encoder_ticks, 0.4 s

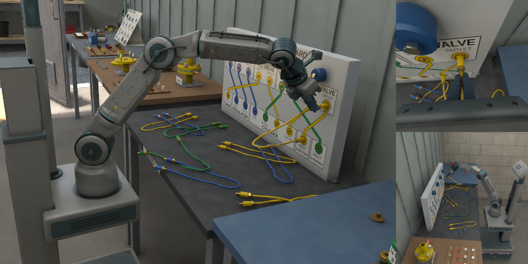R joints 24 30 -18 63 37 58 -46, 668 -332 246, 64 -3 -77, -5 -100 -1, 5. Torso joints 330. Base. Camera -189 -1175 604, 44 82 -37, 89 -46 4
2327,2389,1842,2767,2463,2711,1523,5,330,0,0,2048

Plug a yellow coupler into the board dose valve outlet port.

2326,2390,1843,2765,2464,2710,1524,0,330,0,0,2048
